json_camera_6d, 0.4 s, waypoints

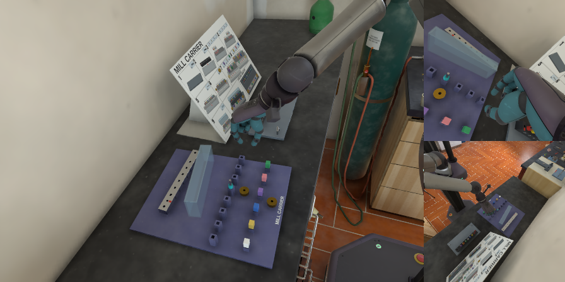R 97 -1 799, 13 73 67, -93 -15 33, 12, tips 15 28 124, 15 66 125, 7 44 74, -10 41 66, -22 39 60. Base. Camera 673, -13 -72 -68
{"arm": {"position": [0.097, -0.001, 0.799], "rotation": [-0.338, 0.671, -0.660, -0.933, -0.145, 0.331], "gripper": 0.012, "thumb": [0.015, 0.028, 0.124], "index": [0.015, 0.066, 0.125], "middle": [0.007, 0.044, 0.074], "ring": [-0.010, 0.041, 0.066], "little": [-0.022, 0.039, 0.060]}, "base": [0.000, 0.000, 0.000]}

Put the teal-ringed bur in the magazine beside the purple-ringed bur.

{"arm": {"position": [0.047, 0.084, 0.757], "rotation": [-0.330, 0.672, -0.663, -0.935, -0.138, 0.326], "gripper": 0.012, "thumb": [0.015, 0.028, 0.124], "index": [0.015, 0.066, 0.125], "middle": [0.006, 0.044, 0.073], "ring": [-0.010, 0.040, 0.066], "little": [-0.021, 0.040, 0.059]}, "base": [0.000, 0.000, 0.000]}
